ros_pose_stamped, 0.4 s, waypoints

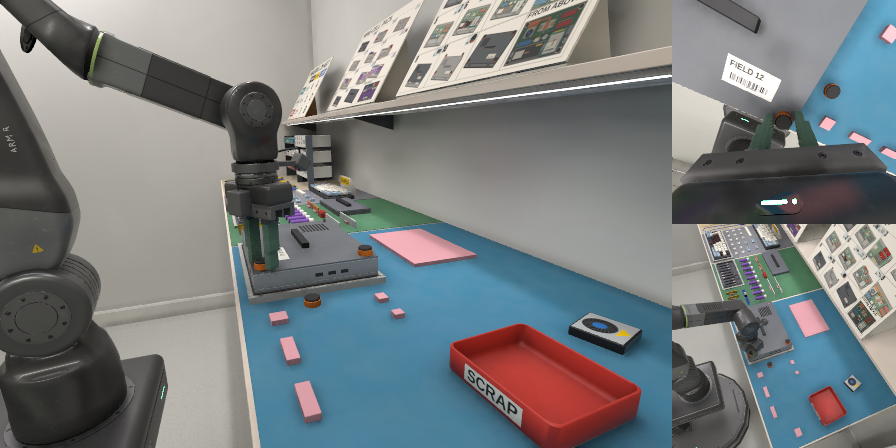R 364 -15 64, 0 0 -100, 54 -84 0, 31. Base. Camera 322 -582 256, 27 93 -24, 96 -29 -3
pose: {position: {x: 0.3636, y: -0.0154, z: 0.0636}, orientation: {x: -0.960, y: -0.280, z: -0.001, w: 0.001}}
gripper: {position: 0.0308}
base: {forward: 0.0000, left: 0.0000, turn_left: 0.000}

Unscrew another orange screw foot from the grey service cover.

pose: {position: {x: 0.3628, y: -0.0144, z: 0.0645}, orientation: {x: -0.721, y: -0.693, z: 0.001, w: 0.002}}
gripper: {position: 0.0198}
base: {forward: -0.0001, left: 0.0000, turn_left: 0.000}
